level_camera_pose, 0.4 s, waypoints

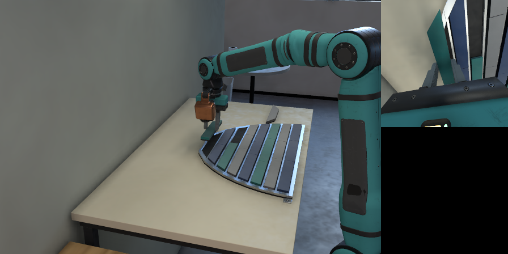R 75 583 1467, -1 100 0, 95 1 -31, 32. Camera 1449, 0 37 93, 100 1 0
R519646617499600500595501469032

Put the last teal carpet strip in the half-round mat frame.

R542648625500600500595500469022
